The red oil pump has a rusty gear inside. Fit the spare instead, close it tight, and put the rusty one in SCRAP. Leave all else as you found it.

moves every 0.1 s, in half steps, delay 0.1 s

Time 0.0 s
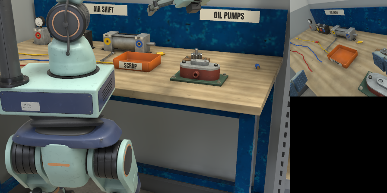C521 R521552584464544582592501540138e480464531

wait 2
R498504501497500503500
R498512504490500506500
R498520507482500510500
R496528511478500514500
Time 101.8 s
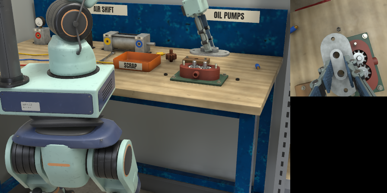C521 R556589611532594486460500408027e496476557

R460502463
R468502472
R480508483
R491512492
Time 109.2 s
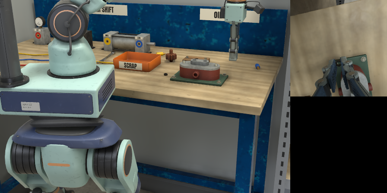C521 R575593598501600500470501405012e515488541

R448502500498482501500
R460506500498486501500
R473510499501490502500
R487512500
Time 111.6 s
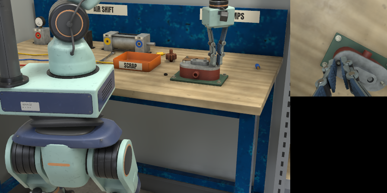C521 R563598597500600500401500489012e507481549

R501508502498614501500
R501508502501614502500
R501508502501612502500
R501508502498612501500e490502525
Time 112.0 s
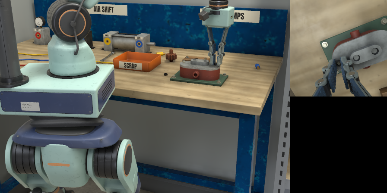C521 R563598597500600500433500574012e502480556

R501508502498612501500
R501508502501612502500
R501508502501612502500
R501508502501614502500
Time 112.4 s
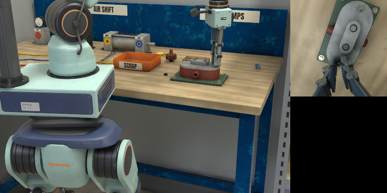C521 R563598597500600500501500600012e499480561

R501508502500612500500
R503508500498612501500
R503508500501612502500
R503508500500612500500
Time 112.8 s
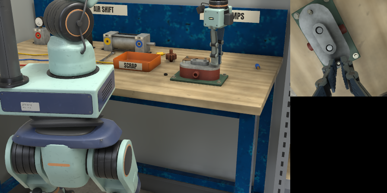C521 R563598597500600500582500558012e496481568

R503508500498612501500
R503508500500612500500e491508526
R503508500500612500500
R503508500500606500500
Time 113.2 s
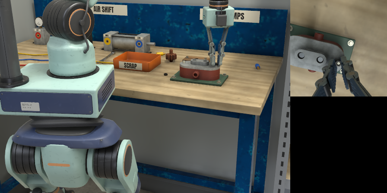C521 R563598597500600500599500488012e493482573

R503508500500566500500
hold
R503508500500504500500
hold
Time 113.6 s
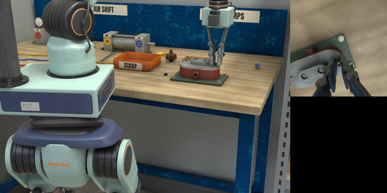C521 R563598597500600500587500451012e491482576

R503508500500500500510
R503508500500500500507
hold
hold
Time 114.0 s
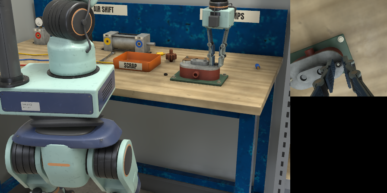C521 R563599597500600500587500451019e492483576

R500500500500494500500
R500500500500452500500
R500500500500408500500
R500500500500388500500
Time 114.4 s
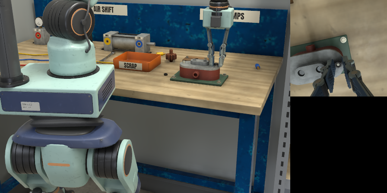C521 R563599597500600500599500484019e493482574

R500498500500384500500
R500498503502386499500
R501498502502386499500e518494466
R500500500500386500500
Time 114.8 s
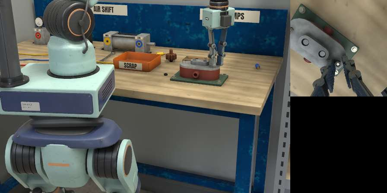C521 R563599598500600500576500566019e497481567

R500500500500386500500
R498498501502386499500
R500498500502386499500
R500500500499386498500
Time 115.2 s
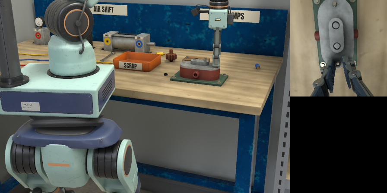C521 R563599598500600500498500600019e500480561

R500500500499386498500
R498500501500386500500e520502468
R500500500500388500500
R500500500500386500500
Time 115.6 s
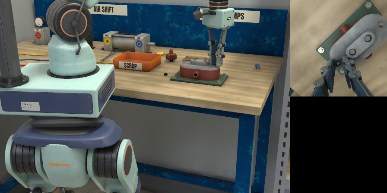C521 R563599597500600500423500563019e504481555

R498498501500386500500
R500498500502386499500
R500500500502384499500
R500500500500384500500
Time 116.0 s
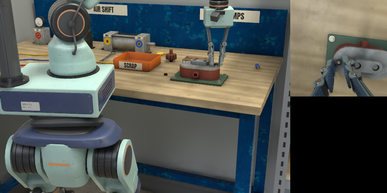C521 R563598598500600500404500471019e507482549

R500500500500384500500e522512468
R500500500502386499500
R499500498502386499500
R500498500499388498500
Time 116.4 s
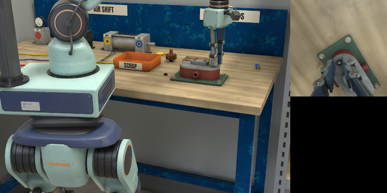C521 R563598598500600500452500412019e512484542

R500500500499396498500
R500500500502432499500
hold
R500500500500498500500
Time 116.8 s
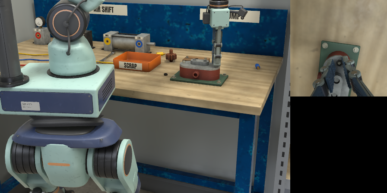C521 R563598597500600500501500400019e514486539

hold
R500500500500500500481
hold
hold
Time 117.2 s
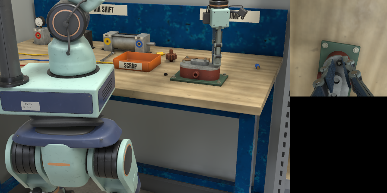C521 R563598597500600500501500400014e514486539

hold
hold
hold
R500500503500508500500
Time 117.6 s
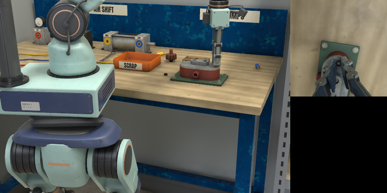C521 R563598597500600500500500400012e514486539

R500500503500550500500e495498510
R500500503501592502500
R500500503500610503500
R500500503498616501500
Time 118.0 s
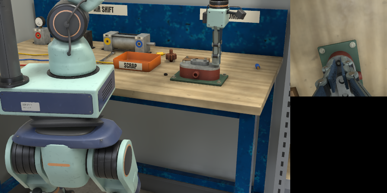C521 R563598597500600500446500416012e511484542

R501500504500616500500
R501500504500616500500
R501500504498614501500
R501500504500616503500
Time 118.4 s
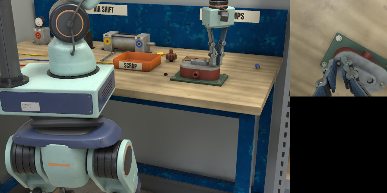C521 R563598597500600500401500488012e507482549

R501500504501614502500e485494523
R501500504500616500500
R503500503501614502500
R503500503501614502500
